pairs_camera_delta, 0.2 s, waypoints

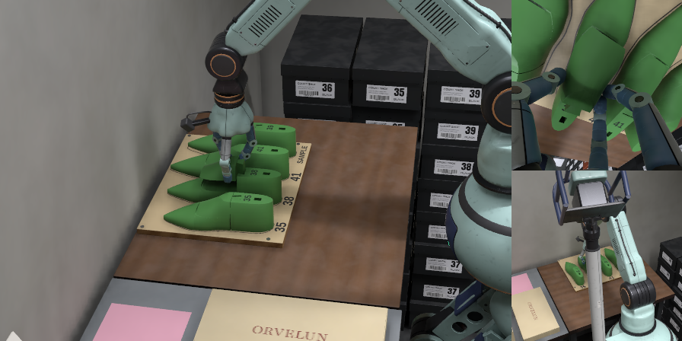R -48 -18 1773, 3 80 60, 19 -60 78, 37, tips 0 -49 147, 8 13 148, -10 11 147. Base. Camera 1858, -4 -83 -56

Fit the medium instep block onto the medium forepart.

position x=+2 y=+9 z=+5 rotation rx=-0.2 ry=-0.5 rz=+0.8 grip=-15 thumb thumb_x=+0 thumb_y=+33 thumb_z=-8 index index_x=-3 index_y=-21 index_z=-6 middle middle_x=+2 middle_y=-19 middle_z=-6 | base forward=+0 left=+0 turn_left=+0.0
